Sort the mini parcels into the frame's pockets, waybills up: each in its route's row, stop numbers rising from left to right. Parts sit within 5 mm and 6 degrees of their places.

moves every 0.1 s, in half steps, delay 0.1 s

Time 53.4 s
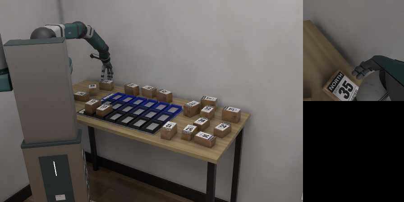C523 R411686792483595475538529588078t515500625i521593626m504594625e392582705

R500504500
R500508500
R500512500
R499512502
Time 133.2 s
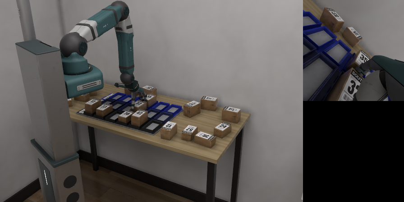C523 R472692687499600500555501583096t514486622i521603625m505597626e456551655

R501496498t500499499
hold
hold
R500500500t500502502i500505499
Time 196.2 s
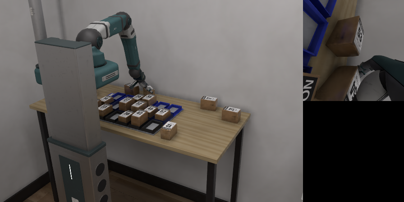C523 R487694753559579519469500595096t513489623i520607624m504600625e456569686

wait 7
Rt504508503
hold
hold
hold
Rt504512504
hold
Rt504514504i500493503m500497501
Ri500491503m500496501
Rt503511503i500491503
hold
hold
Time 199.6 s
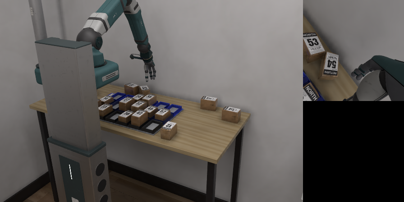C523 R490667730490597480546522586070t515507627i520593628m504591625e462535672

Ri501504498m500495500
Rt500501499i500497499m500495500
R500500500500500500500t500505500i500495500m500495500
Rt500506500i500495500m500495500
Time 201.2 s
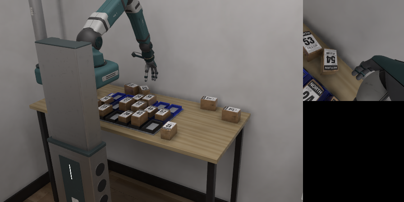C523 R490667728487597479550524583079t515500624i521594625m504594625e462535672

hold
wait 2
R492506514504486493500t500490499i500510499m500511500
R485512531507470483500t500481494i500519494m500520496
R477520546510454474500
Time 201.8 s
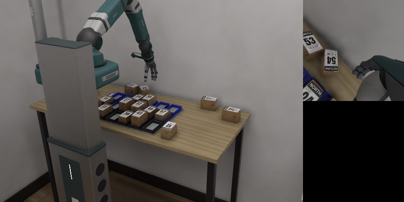C523 R489668731494598481542520588096t515489623i521604624m504605624e461536673

R472526558512444466500t500491496i500509496
R467532564513438459500
R466536566514438458500
R467550564515440456500
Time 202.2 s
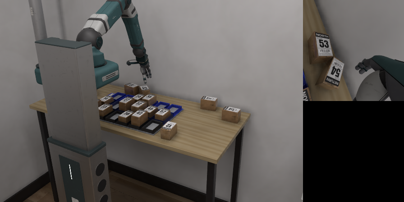C523 R484674744526596493505505600096t515480619i521613620m504614621e456544680

R469564560515446456500
R477570542511462467500
R486562524506480481500
R494536510504492493500
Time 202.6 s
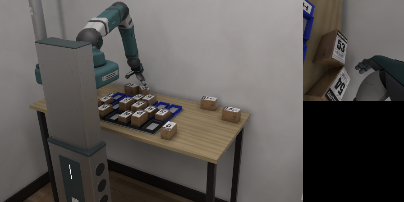C523 R481687754547588510478501597096t515480619i521613620m504614621e453559686

R496514503
hold
hold
hold
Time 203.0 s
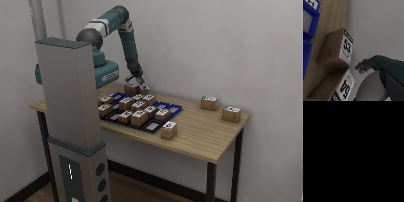C523 R480689754548587512477500597096t515480619i521613620m504614621e453561686

R500504500
R500510500t500505503i500496503m500495503
R500512500
R500512500t500506503i500495503m500495503
R500512500t500505502i500493503m500495502
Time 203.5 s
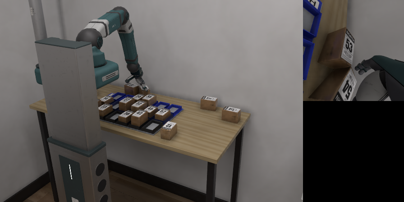C523 R480691754547587512477500597096t515484621i521610622m504610624e453563687

R500512500t500506502m500495501
R500512500i500495502m500495501
R500512500m500494500
R501512498i500502499m500495500
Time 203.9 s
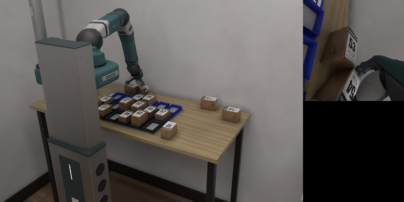C523 R480693754547587512477500597096t515490624i521605624m504603625e453565687

R501514498t500496499m500495500
Rm500495500
Rm500495500
Rt501502501i501499501m500499500
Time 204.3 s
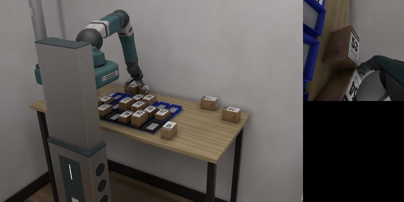C523 R480694754547587512477499597096t514485622i520606624m504597625e453566687

Rt501510503i501495502m500499500
Rt501516504i500492502m500497500
Rt502514504i500493502
Rt502514504i500493502m500495500
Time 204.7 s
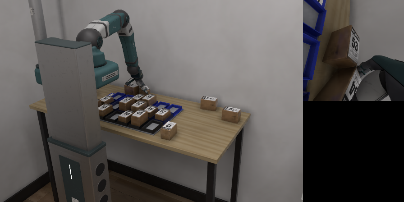C523 R480694754547587511477500597096t514486622i521604625m504599625e453566687

Ri500494502m500494501
hold
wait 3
R498502499
R498498499
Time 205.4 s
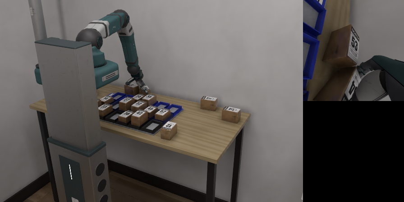C523 R480694754548587511477500597096t514486621i521605624m504598625e453566687

R497494501
R497486501
R497462501
R498436499
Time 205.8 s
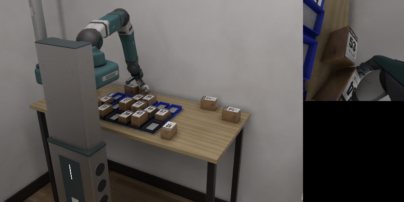C523 R480690754548587511477500597093t515490623i521601626m504596626e453562687

R500406496500504504500t501512503i500494501m500494499
R506390485495514513500t500508502i500494501
R514408462490534531500t500497499i501503499m500496500
R517446452487540536500i501502498m500495500
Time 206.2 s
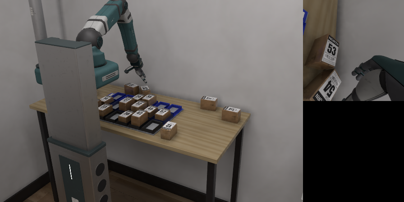C523 R481671750539592504487501599075t516503627i521595627m504590625e453543681

R512480470492526523500m500495500
Rt499500499i500498499m500495500
Rt499503499i500496500m500495500
R500500500i500495500m500495500
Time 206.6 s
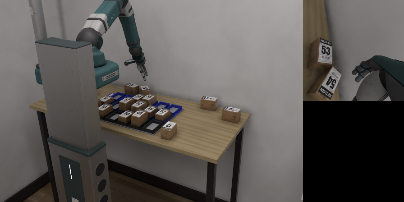C523 R482669746530595497499504600075t515499625i521594625m504583625e454540679

Rt500504500i500495500m500495500
Rt500505500i500495500m500495500
Rt500506500i500495500m500495500
Rt500505500i500495500m500495500
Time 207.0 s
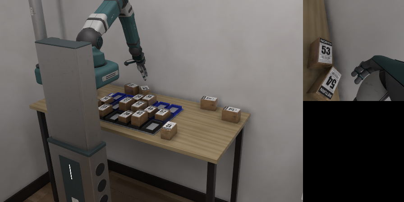C523 R481669746530595497499504600063t515505624i521588625m504577625e454540679

Rt500505500i500495500m500495500
Rt500505500i500495500m500495500
Rt500505500i500495500m500495500
Rt500505500i500495500m500495500
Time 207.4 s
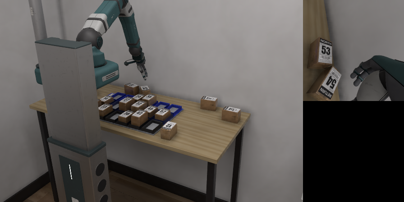C523 R482669746530595497498504600050t515510624i521581625m504571625e454540679

Rt500493500i500509500m500520500
Rt500487500i500514500m500522501
Rm500521500
hold
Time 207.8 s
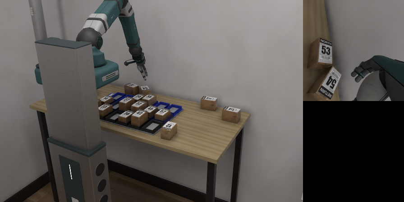C523 R482669746530595497498504600075t515501624i521592626m504590626e454540679

Ri500502500m500504499
hold
hold
R500510509502492492500t500491500i500509500m500510500
R498522520506482485500t500482495i500519494m500520496
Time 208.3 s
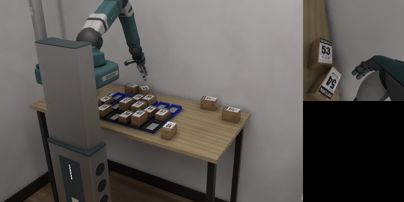C523 R482669746530595497498504600082t515498624i521595626m504595625e454541679

R496540532509474475500i500515494
R496554537509470471500i500509495
R496556528506476476500i500505497
R498546515505488487500i500504497
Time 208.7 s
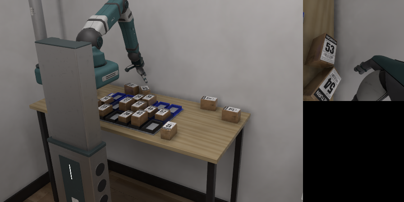C523 R482678753545589509480500598096t515481620i521610623m504614621e453552684

R499526506503496495500
hold
Ri500504497
Ri500504497
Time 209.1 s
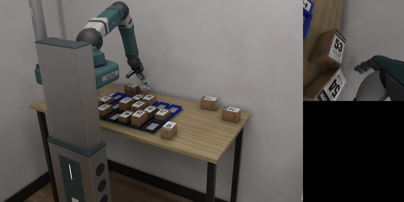C523 R482682754548587512477500597096t515481619i521610623m504614621e453555685

R498502499i500504497
R497512496499502502500i500504497
R495524493498504503500i500504497
R496530495
R497530496i501504497
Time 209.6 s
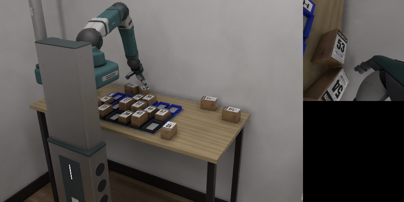C523 R481686753547588510478500598096t515481619i521610623m504614621e453558686

R498520499500500500500i501504497
R500508500i500504497
Ri500504497
Ri500504497
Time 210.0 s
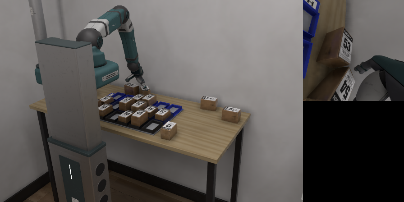C523 R481689753547588510478500598096t515481619i521610623m504614621e453561686

Ri500504497
R500504500i500504497
R500508500t500504502i500493502m500495503
R500512500t500506503i501492503
R500512500m500494503
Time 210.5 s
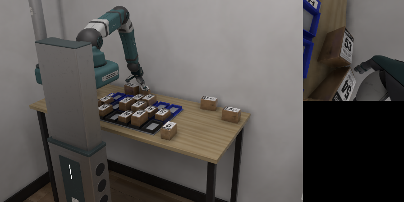C523 R481690753547588510478500598096t515482620i521604625m504612623e454562686

R500512500t500504503i500502500m500494502
R501512498t500503502i500503499m500495501
R501512498t500504501m500495500
R500510500t500505502m500495500
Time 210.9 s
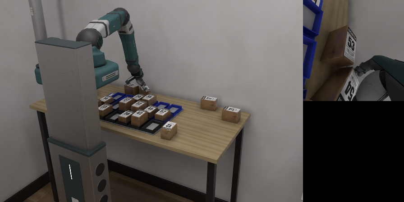C523 R481693753547588510478500598096t515488623i521603625m504604625e454564687

R500510500t500503501m500494500
R500512500m500494500
Rt501503501i500502499m500495500
Ri500499500m500499500
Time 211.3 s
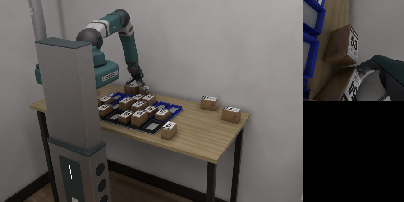C523 R481694753547588511478500598096t514488623i521605624m504599625e454566687

Rt502510503i500495502m500498501
Rt502516504i500491503m500495501
Rt502517504
Rt502517504i500489503m500493500
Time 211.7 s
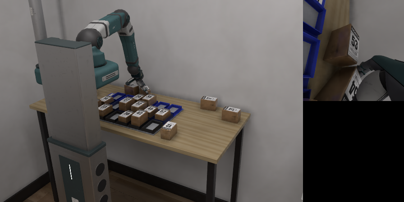C523 R481694753547588510478500598096t513489623i521604625m504598625e454566687

Rm500494500
R500502500i500490503
R500498500
R500492500
R500484500
R502460501
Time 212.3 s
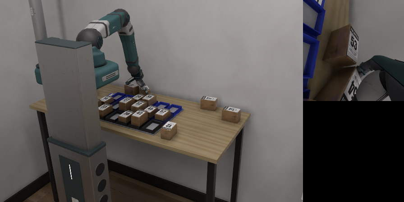C523 R481693753547588510478500598096t515489623i521605625m504598625e454564687

R501436498502502501500
R503406495500506504500
R506388485496512511500
R513406464491532529500
